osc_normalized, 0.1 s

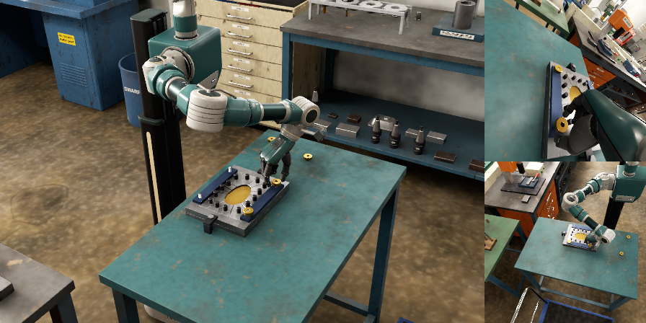R 465 -190 61, -1 0 -100, -50 -87 0, 19, tips 15 23 124, 15 71 125, 6 43 74, -10 40 65, -22 40 58. Base. Camera 1051 -1426 993, -42 74 -53, 88 48 -3

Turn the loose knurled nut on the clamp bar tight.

[0.000, 0.004, 0.002, -0.007, 0.007, 0.351, 0.59, 0.000, 0.000, 0.000, 0.000, 0.000, 0.000, 0.000, 0.000, 0.000, 0.000, 0.000, 0.000, 0.000, 0.000, 0.000, 0.000, 0.000, 0.000]
